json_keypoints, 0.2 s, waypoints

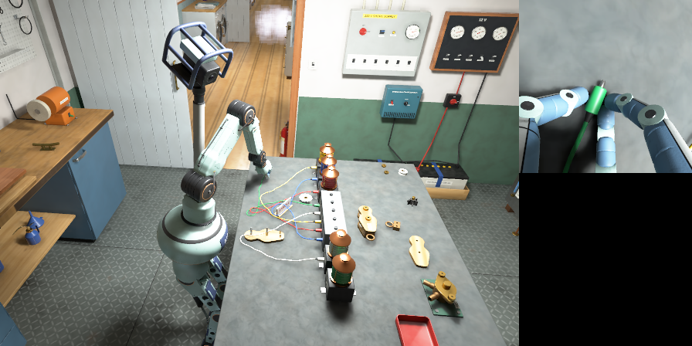R 261 504 16, 20 55 -81, 96 -28 5, 13, tips 0 -29 146, 8 3 148, -5 3 147. Base. Camera 352 -1206 1196, -7 82 -57, 100 9 1
{"arm": {"points": [236.4, 438.8, 113.4, 245.2, 508.9, 15.0, 276.6, 499.6, 16.7], "thumb": [0.0, -28.7, 146.4], "index": [7.8, 3.4, 148.5], "middle": [-4.8, 3.3, 146.8]}, "base": [0.0, 0.0, 0.000]}

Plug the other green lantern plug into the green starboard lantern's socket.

{"arm": {"points": [237.1, 439.1, 107.9, 252.3, 506.6, 9.3, 271.4, 501.0, 10.4], "thumb": [0.0, -24.4, 146.5], "index": [3.6, 2.2, 147.0], "middle": [-3.3, 1.7, 146.3]}}
